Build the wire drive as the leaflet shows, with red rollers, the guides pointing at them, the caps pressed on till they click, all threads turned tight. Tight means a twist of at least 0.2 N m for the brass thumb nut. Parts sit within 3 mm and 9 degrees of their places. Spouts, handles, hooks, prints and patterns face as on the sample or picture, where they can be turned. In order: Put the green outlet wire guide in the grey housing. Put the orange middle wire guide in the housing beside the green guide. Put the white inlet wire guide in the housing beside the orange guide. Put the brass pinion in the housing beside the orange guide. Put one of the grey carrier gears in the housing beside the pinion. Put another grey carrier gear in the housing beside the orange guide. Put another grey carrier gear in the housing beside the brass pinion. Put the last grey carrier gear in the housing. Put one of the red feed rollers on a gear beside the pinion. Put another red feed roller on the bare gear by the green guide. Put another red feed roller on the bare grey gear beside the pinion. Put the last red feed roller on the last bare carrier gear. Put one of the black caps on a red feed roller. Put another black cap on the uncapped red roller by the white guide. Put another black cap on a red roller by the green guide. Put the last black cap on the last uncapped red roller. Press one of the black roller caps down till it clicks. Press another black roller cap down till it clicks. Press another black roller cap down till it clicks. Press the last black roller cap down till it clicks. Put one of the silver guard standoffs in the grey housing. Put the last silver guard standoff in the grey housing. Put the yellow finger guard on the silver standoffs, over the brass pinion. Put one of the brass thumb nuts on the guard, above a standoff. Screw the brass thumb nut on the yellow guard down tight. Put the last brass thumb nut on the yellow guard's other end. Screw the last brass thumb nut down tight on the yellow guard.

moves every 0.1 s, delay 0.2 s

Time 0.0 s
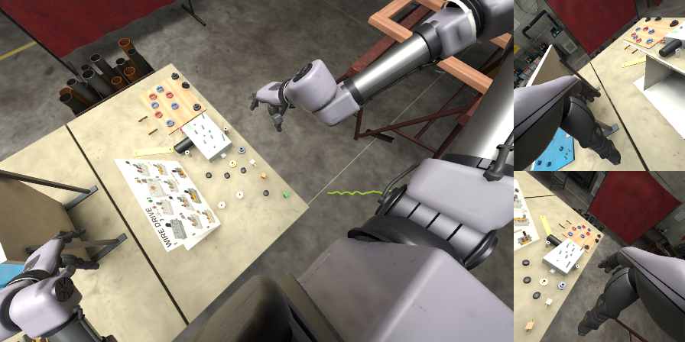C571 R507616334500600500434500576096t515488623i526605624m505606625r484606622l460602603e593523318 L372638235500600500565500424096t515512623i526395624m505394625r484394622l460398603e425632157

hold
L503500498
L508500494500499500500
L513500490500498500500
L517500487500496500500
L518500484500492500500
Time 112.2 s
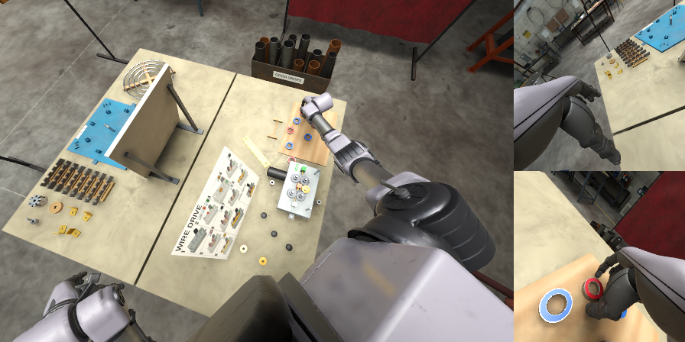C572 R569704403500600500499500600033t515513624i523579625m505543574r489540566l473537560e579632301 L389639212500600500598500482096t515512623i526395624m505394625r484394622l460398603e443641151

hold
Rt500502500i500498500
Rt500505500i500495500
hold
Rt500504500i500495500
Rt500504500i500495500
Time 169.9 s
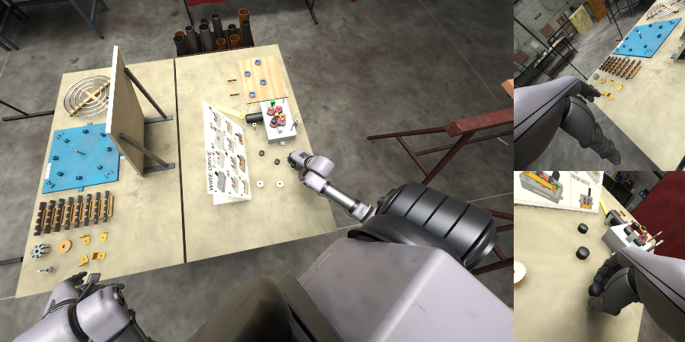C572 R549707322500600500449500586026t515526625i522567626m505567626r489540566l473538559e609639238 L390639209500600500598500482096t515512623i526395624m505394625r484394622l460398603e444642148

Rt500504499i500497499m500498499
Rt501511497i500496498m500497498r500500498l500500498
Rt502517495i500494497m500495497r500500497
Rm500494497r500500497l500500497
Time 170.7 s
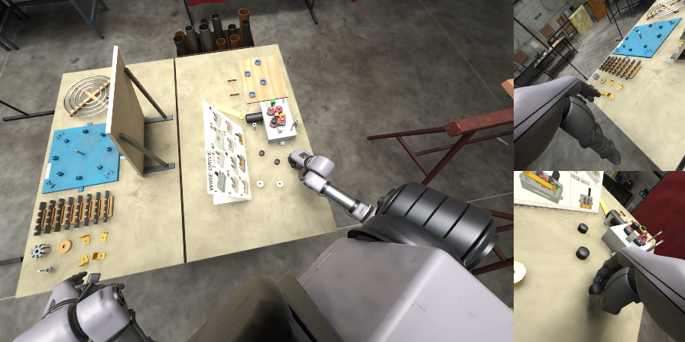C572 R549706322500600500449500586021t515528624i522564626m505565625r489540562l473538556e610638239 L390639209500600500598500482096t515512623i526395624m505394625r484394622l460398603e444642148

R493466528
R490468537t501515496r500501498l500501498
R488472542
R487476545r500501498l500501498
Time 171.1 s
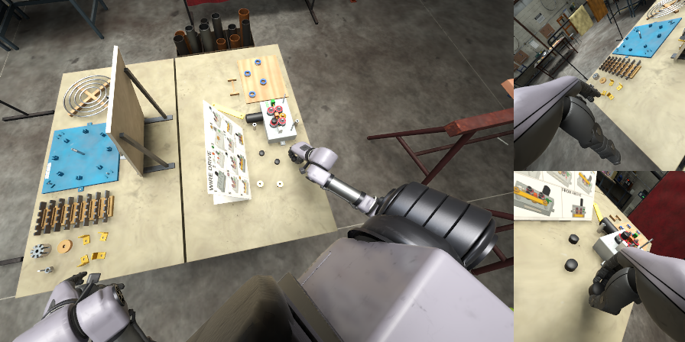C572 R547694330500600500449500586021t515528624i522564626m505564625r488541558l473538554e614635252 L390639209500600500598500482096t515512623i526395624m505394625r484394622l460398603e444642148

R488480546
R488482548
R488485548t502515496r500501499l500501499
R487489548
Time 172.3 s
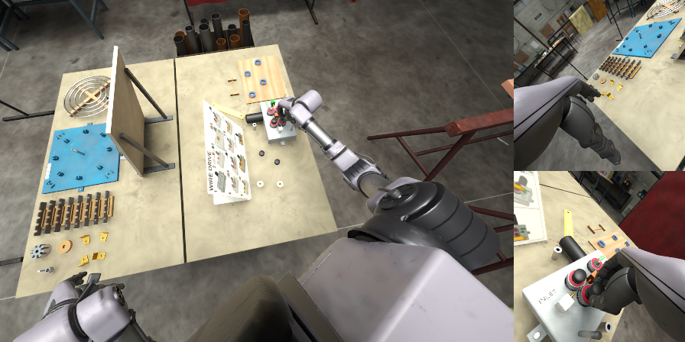C572 R534683377500600499449500586021t514528624i522563626m505564625r488543555l472540551e587638286 L390639209500600500598500482096t515512623i526395624m505394625r484394622l460398603e445642148

hold
R500503499
R500506499
R500507499
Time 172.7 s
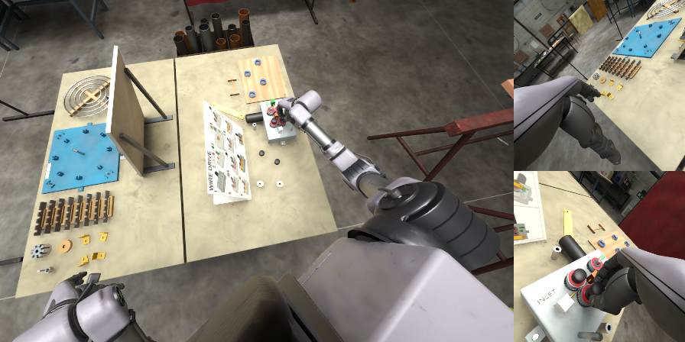C572 R534684377500600500449500586021t514528624i522563626m505564625r488543555l472540551e587639286 L390639209500600500598500482096t515512623i526395624m505394625r484394622l460398603e444642148

R500506500
R500506500
R500507499
R501505499
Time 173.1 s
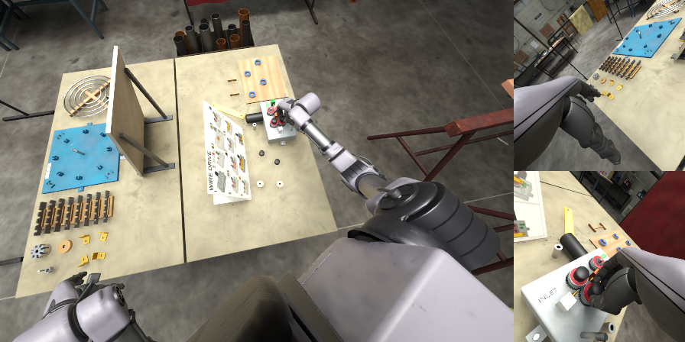C572 R534687377500600500449500586021t514528624i522564626m505564625r488543555l472540551e586639285 L390639209500600500598500482096t515512623i526395624m505394625r484394622l460398603e444642148

Rt503515496l500501500
hold
hold
Rt501508499i500496499m500496499
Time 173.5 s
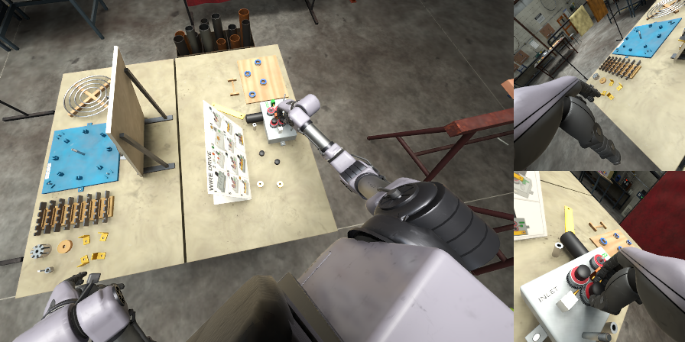C572 R534688377500600500449500586021t515528624i522564626m505564625r488543555l472540551e586639285 L390639209500600500598500482096t515512623i526395624m505394625r484394622l460398603e444642148

Rt499500500i500499500m500499500l500499500
Rt500499500i500501500m500501500
hold
Rt500499500m500501500
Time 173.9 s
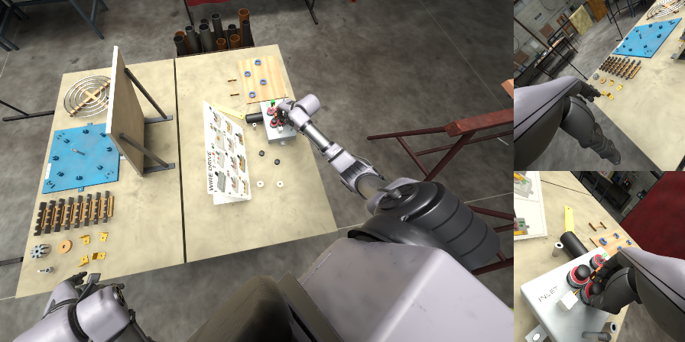C572 R535688377500600500449500586024t515526625i522566626m505566626r488543555l472540551e586639285 L390639209500600500598500482096t515512623i526395624m505394625r484394622l460398603e444642148

Ri500501500
Rt500496499i500504499m500504499
Ri500504499m500504499
Rt500498500r500500501
Ri500502500m500501500r500498505l500499504
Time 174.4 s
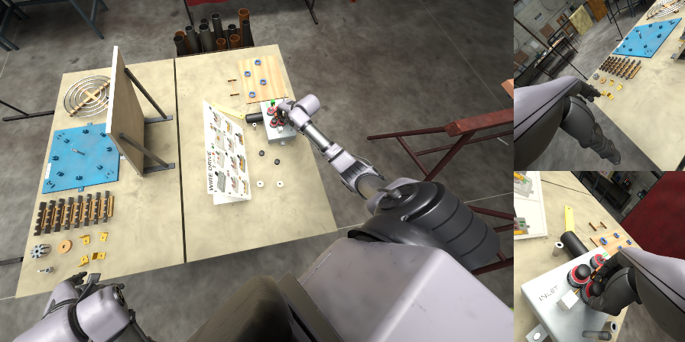C572 R535688377500600500449500586031t515524624i522569625m505570625r488543555l472540551e586640285 L390639209500600500598500482096t515512623i526395624m505394625r484394622l460398603e444642148

R499495499r500497506
R499486498500501500500r500498507l500499505
R498482488r500499505l500499504
R495485471500501500500i500499500m500499500r500500504l500499504
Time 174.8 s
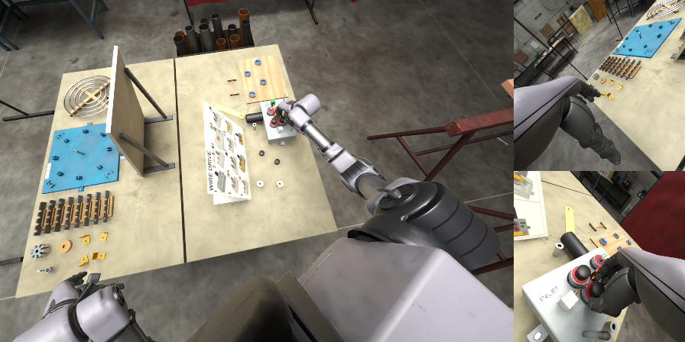C572 R534685376500600500450500586033t515523624i523571625m505571625r489540562l473539555e587639285 L390639209500600500598500482096t515512623i526395624m505394625r484394622l460398603e444642148

R493492456500502500500
R492498447
R492503447500502500500
R493507446
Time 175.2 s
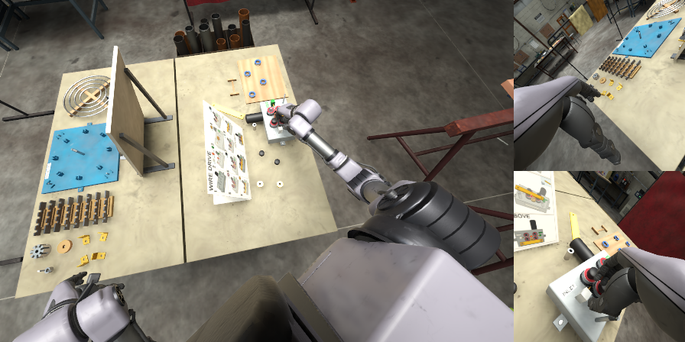C572 R532681361500600501452499587032t515523624i523570625m505570625r489540566l473538559e592642274 L390639209500600500598500482096t515512623i526395624m505394625r484394622l460398603e444642148

R493512446499502500500
R496518449499502500500
R498524455499502500500
R501531464500503500500
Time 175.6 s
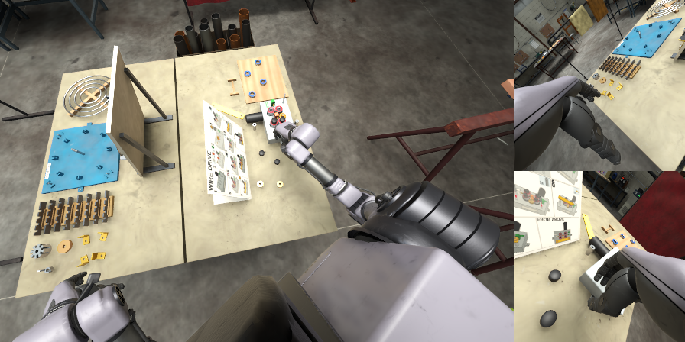C572 R529686338500600501454499589032t515523624i523570625m505570625r489540566l473538559e590648253 L390639209500600500598500482096t515512623i526395624m505394625r484394622l460398603e444642148

R502532476
R501526488500501500500
R501517497500501500500
hold
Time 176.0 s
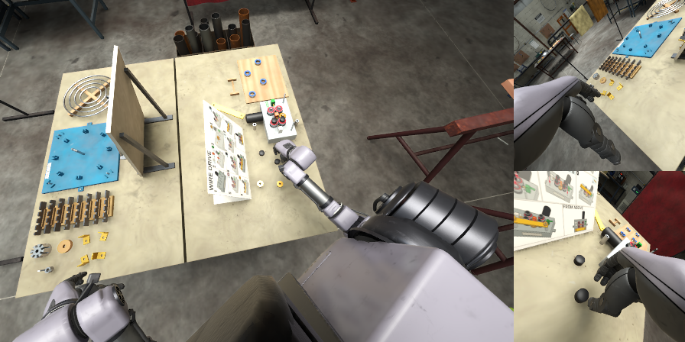C572 R529698327500600501457499590032t515523624i523570625m505570625r489540566l473538559e586649238 L390639209500600500598500482096t515512623i526395624m505394625r484394622l460398603e444642148

hold
R500500500
hold
R498504499499500500500t500497500i500504500m500504500
R495510499
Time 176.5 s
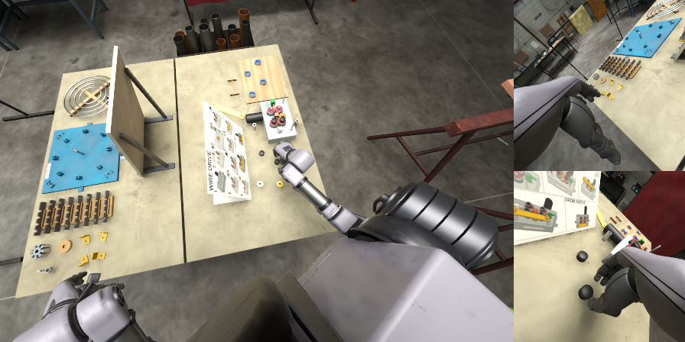C572 R529700327500600501458499591032t515523624i523570625m505570625r489540566l473538559e586649238 L390639209500600500598500482096t515512623i526395624m505394625r484394622l460398603e444642148

R494515498t500497500
R496515499
R499513499
R500509500
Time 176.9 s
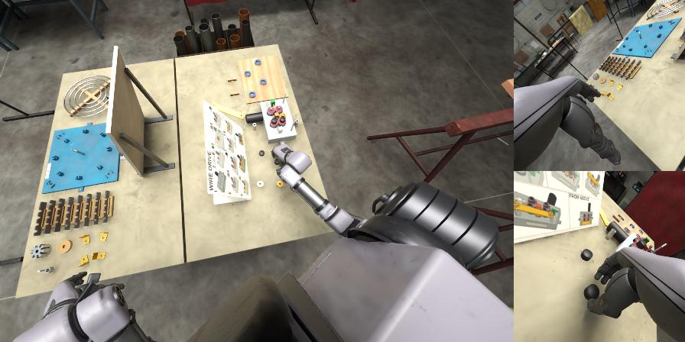C572 R528705326500600500458500591039t515520624i523574625m505574625r489540566l473538559e583650237 L390639209500600500598500482096t515512623i526395624m505394625r484394622l460398603e444642148

R500505500
hold
hold
hold
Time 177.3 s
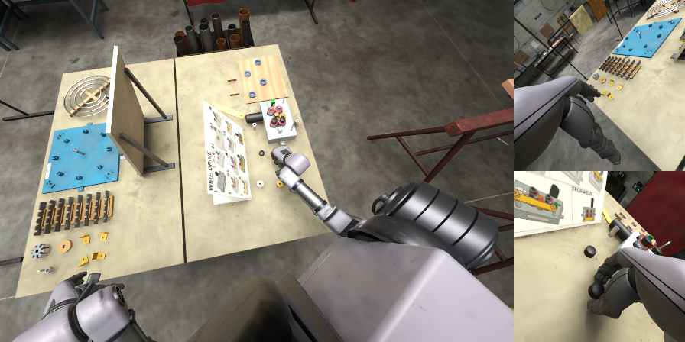C572 R528707326500600500457500591039t515520624i523574625m505574625r489540566l473538559e582650237 L390639209500600500598500482096t515512623i526395624m505394625r484394622l460398603e444642148

Rt500504500i500497500m500497500
Rt500506500i500495500m500495500
hold
Rt500505500i500495500m500495500
Rt500504500i500495500m500495500
Rt500504500i500495500m500495500
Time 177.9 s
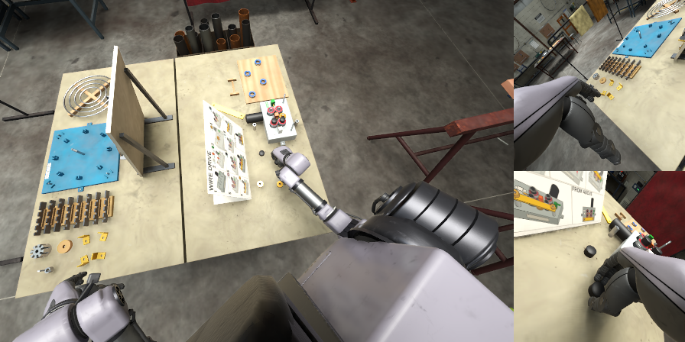C572 R528707326500600500458500591029t515525624i522569625m505569625r489540566l473538559e582650237 L390639209500600500598500482096t515512623i526395624m505394625r484394622l460398603e444642148

Rt500499500i500499500m500498500
Rt501505498i500498499m500499499
Rt501512497i500496498m500497498r500500497l500500498
Rt502516496i500494498m500495498
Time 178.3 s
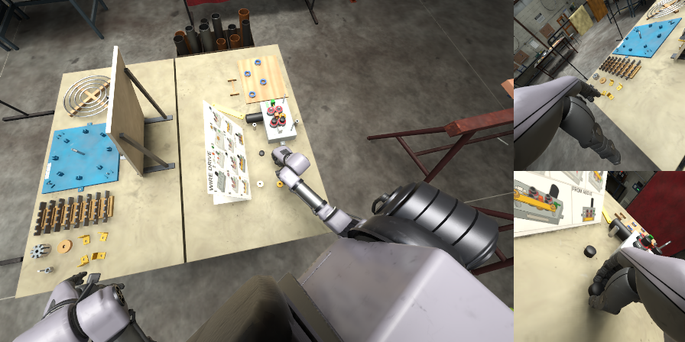C572 R528707326500600500457500591025t515526625i522566626m505565625r489540566l473538559e582650237 L390639209500600500598500482096t515512623i526395624m505394625r484394622l460398603e444642148

R500495501t501514497m500494498r500500497l500500497
R500487501i499493499r500500497
R499475504t501512497m500493498l500500498
R497466510t501510497i500494498m500494498r500500497l500500498
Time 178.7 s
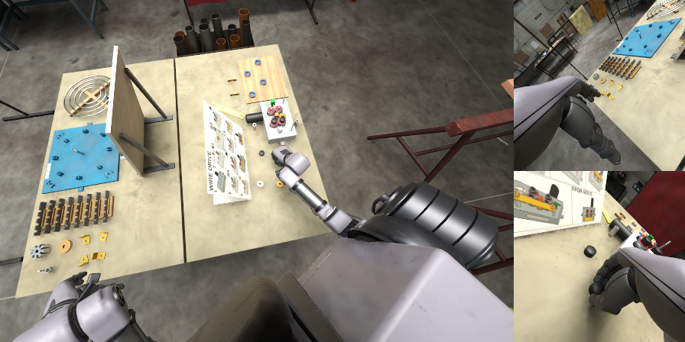C572 R528706327500600500458500591022t515529624i522566625m505566625r489540562l473538556e582650237 L390639209500600500598500482096t515512623i526395624m505394625r484394622l460398603e444642148

R494461521r500501497l500500498
R492464533l500501498
R492470542t501509498i500496499m500496498r500501498l500501498
R493477547r500501498l500501498
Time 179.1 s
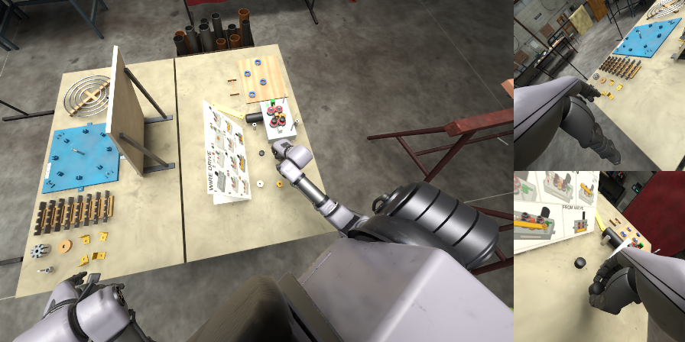C572 R526692333500600500458500591022t515528624i522565625m505565625r488541558l473538554e583650247 L390639209500600500598500482096t515512623i526395624m505394625r484394622l460398603e444642148

R494483549
R494486551m500496499r500501499l500501499
R495489551
R495492552t501511497i500494499m500495498l500501499
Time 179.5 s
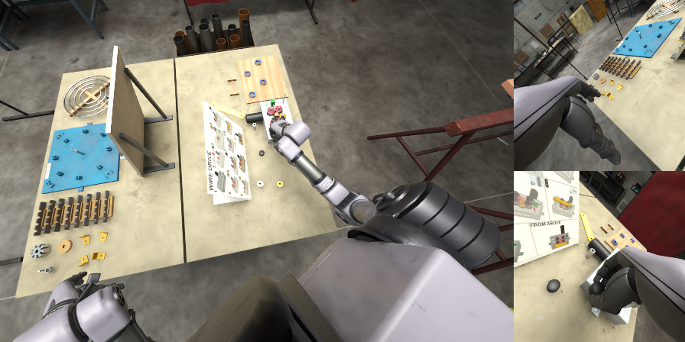C572 R523683352500600499457501591022t515528624i522566625m505566625r488542556l473539552e580648268 L390639209500600500598500482096t515512623i526395624m505394625r484394622l460398603e444642148

R496495552t501512497m500494498
R496496554t501513497i499493499m500493498
R496499550
R497503545
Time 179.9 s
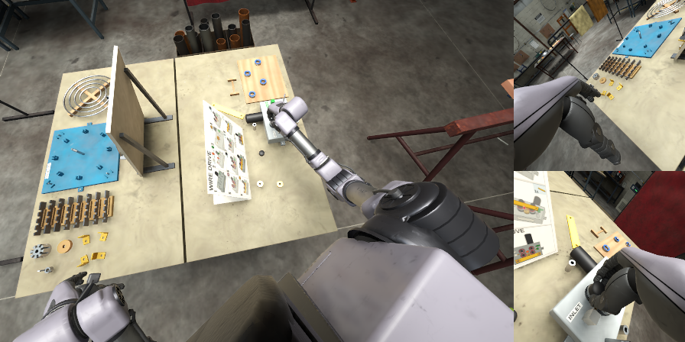C572 R521680374500600499457501590022t515529624i522565625m505566625r488542556l472540551e572642286 L390639209500600500598500482096t515512623i526395624m505394625r484394622l460398603e444642148

R497507536
R498510524
R499509512
R500506504
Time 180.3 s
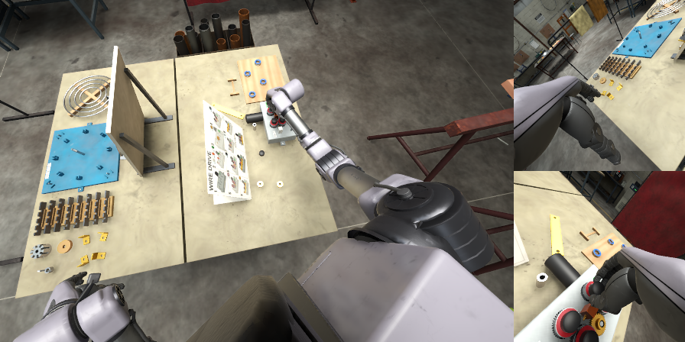C572 R520682392500600499458501591022t514529624i522565626m505565625r488542556l472540551e562636297 L390639209500600500598500482096t515512623i526395624m505394625r484394622l460398603e445642148

R500502500t502511497i500495498m500495498
Rt502508498i500496499
hold
R500502499t501509498m500496499r500501500
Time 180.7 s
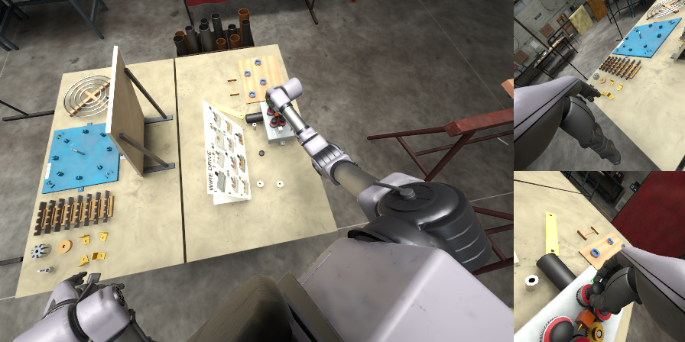C572 R520684394500600500458500591022t515529624i522565625m505565625r488542556l472540551e561636297 L390639209500600500598500482096t515512623i526395624m505394625r484394622l460398603e444642148

R500504498
R500506498
R500506499
R500506500
